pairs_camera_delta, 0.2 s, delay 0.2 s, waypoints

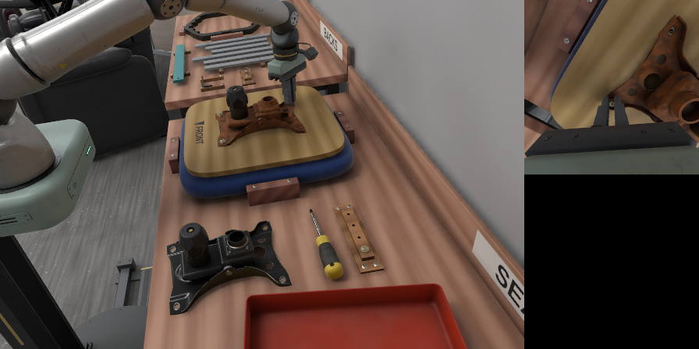R 78 -214 1186, 11 81 58, -64 50 -58, 9. Base. Camera 624, -11 -81 -58

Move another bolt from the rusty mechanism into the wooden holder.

position x=-1 y=-9 z=-7 grip=-9 | base forward=+0 left=+0 turn_left=+0.0
